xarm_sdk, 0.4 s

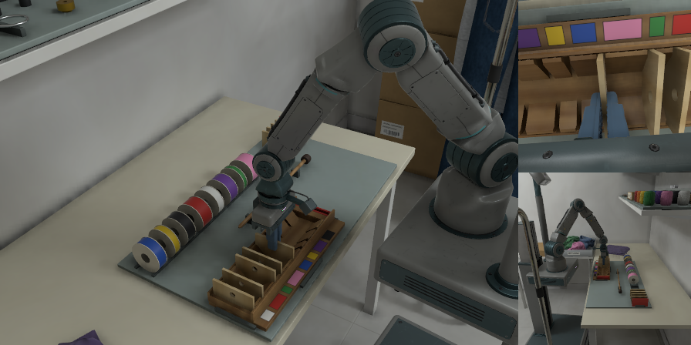R 391 268 75, 0 0 -100, -10 99 0, 5. Base. Camera -146 1001 897, 51 -65 -57, -79 -61 -2
arm.set_servo_cartesian([391.3, 268.3, 74.8, -180.0, -0.1, -174.0])
arm.set_gripper_position(40)
base.move(0.0, 0.0, 0.0)

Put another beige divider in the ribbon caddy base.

arm.set_servo_cartesian([391.4, 268.5, 76.6, -180.0, -0.1, -174.0])
arm.set_gripper_position(133)
